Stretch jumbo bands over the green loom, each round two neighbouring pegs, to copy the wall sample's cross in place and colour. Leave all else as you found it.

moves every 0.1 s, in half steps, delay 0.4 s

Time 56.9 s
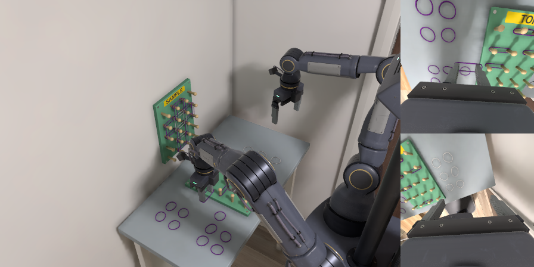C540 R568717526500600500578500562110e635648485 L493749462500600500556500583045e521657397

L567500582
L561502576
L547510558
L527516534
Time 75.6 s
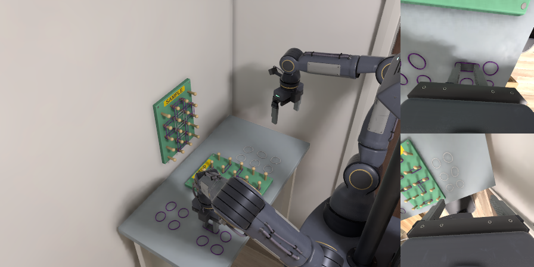C540 R568717526500600500578500562110e635648485 L494765438500600500583500444031e513660378

L536476594500500500540
L536492597500500500540
L536498594500500500530
L538498598
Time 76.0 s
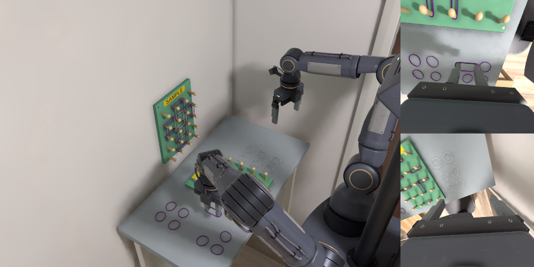C540 R568717525500600500578500562110e635648485 L498751447500600500583500444031e517657378

L538500598
L538500598
L538500596
L538498598
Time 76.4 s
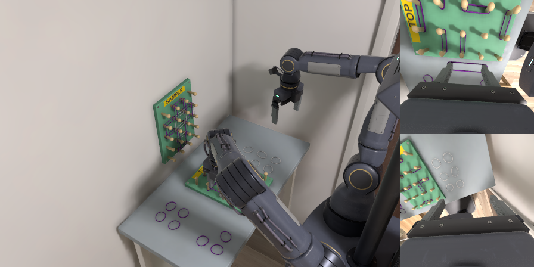C540 R568717526500600500578500562110e635648485 L505749468500600499583499444072e514661393

L536500594
L535504589
L527510566
L515514538
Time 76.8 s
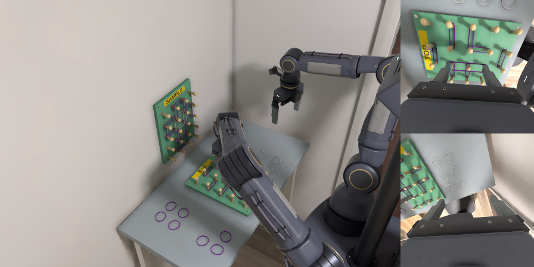C540 R568717526500600500578500562110e635648485 L514749492500600499583499444074e517670417

L506510516
hold
L500500497
hold
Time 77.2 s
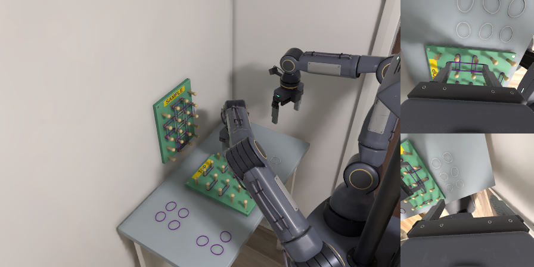C540 R568717526500600500578500562110e635648485 L520751506500600499583499444074e522676428

hold
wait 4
L501508496
L501520496
L501530498
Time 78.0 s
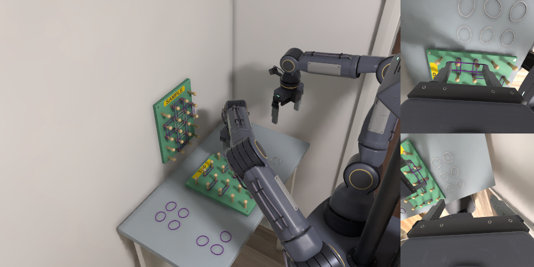C540 R568717526500600500578500562110e635648485 L520752507500600500583500444074e522678431

L501534498
L500532497
L497526493
L492514484
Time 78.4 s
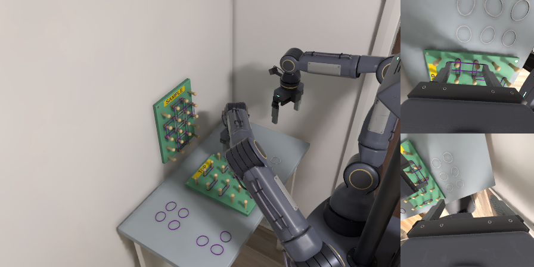C540 R568717526500600500578500562110e635648485 L520755507500600500583500444074e522678431

L484502474e481494479
L484496474
L486498478
L492498484
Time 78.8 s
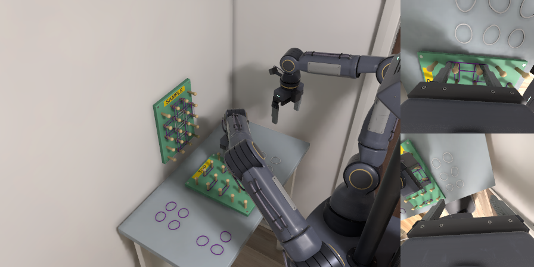C540 R568717526500600500578500562110e635648485 L520762507500600500583500444074e521681432

L492498487499498502490
L494498488499500502490
L494498488497500500490
hold
